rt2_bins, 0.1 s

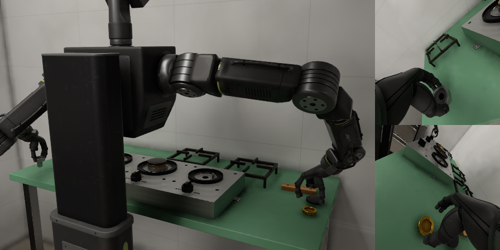R 324 -489 57, -1 0 -100, 34 94 0, 58, tips 12 4 105, 20 74 106, 5 74 105, -8 33 55, -18 33 50. L 173 556 76, 0 1 -100, -97 -25 0, 37, tips 13 -14 105, 20 -63 106, 4 -63 105, -8 -34 50, -17 -33 46. Base. Camera -734 -637 521, 86 47 -22, 48 -88 -1

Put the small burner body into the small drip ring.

0 128 128 128 128 128 128 71 128 128 128 128 128 128 128 128 128 128 128 128 128 128 128 137 117 136 128 128 115 185 128 128 128 128 128 128 128 128 128 127 128 127 128 127 127 128 128 128
